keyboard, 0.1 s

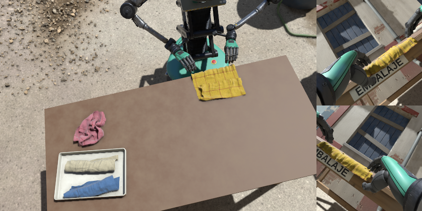R 113 1352 866, 44 55 -71, 29 -84 -46, 49, tips 15 15 124, 21 78 125, 4 79 125, -12 79 122, -28 81 110. L 329 1352 912, -11 57 -82, 8 82 56, 49, tips 15 -15 125, 21 -79 125, 4 -78 126, -13 -79 122, -28 -81 109. Base. Camera 2154, -6 91 42, 100 7 0

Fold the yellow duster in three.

R> s1 z3 thumb 0 -2 0 index 0 3 0 middle 0 3 0 ring 0 4 0 little 0 3 -1 L> s1 k1 z3 thumb 0 2 0 index 0 -3 0 middle 0 -3 0 ring 0 -3 0 little 0 -3 0
